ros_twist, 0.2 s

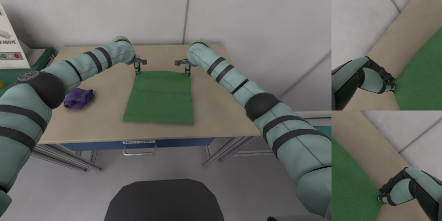R 682 -146 166, 0 0 -100, 100 -9 0, 0, tips 12 29 105, 18 41 105, 3 42 105. L 707 111 166, 0 0 -100, -100 9 0, 0, tips 13 -31 105, 19 -42 106, 4 -41 105. Base. Head -3 49. Camera 140 -4 630, 55 -3 -83, -5 -100 1

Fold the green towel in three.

right_twist: {linear: {x: -0.038, y: 0.001, z: 0.071}, angular: {x: -0.06, y: -0.30, z: 0.00}}
right_gripper: {position: 0.000}
right_thumb: {thumb_x: 0.000, thumb_y: 0.000, thumb_z: 0.000}
right_index: {index_x: 0.000, index_y: 0.000, index_z: 0.000}
right_middle: {middle_x: 0.000, middle_y: 0.000, middle_z: 0.000}
left_twist: {linear: {x: -0.042, y: 0.007, z: 0.066}, angular: {x: -0.01, y: -0.26, z: 0.00}}
left_gripper: {position: 0.000}
left_thumb: {thumb_x: 0.000, thumb_y: 0.000, thumb_z: 0.000}
left_index: {index_x: 0.000, index_y: 0.000, index_z: 0.000}
left_middle: {middle_x: 0.000, middle_y: 0.000, middle_z: 0.000}
cmd_vel: {linear: {x: 0.000, y: 0.000}, angular: {z: 0.00}}
head: {pan: 0.00, tilt: 0.00}
